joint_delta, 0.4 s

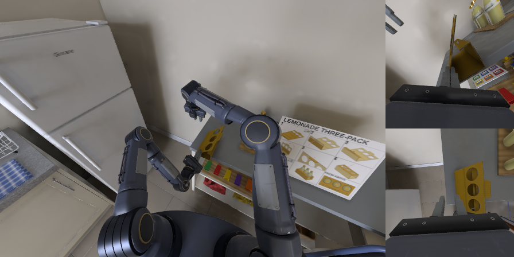R joints -27 62 27 49 -57 81 -111, 603 84 216, 32 -11 -94, -31 -95 0, 24. L joints 19 81 18 121 151 94 -88, 506 51 31, 95 -30 1, -22 -70 -68, 1. Torso joints 537. Camera 53 15 703, 69 13 -72, 18 -98 0

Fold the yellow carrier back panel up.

R500500500499500500499500 L631500587513439403804499
